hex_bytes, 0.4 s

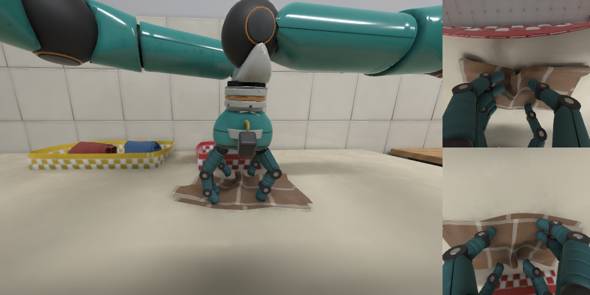R 30 135 244, -3 99 14, -100 -3 2, 65, tips 0 -42 145, 12 40 146, -12 40 147. L 42 120 328, -3 99 -15, 100 3 -2, 38, tips 0 28 146, 12 -27 147, -12 -27 147. Base. Head -3 12. Camera 933, 0 21 98, 100 0 0

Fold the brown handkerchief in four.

8008008008008008007C18007EE7FF80080080080080080080084280C800800800B0D800800800800800800800800800800800800800800
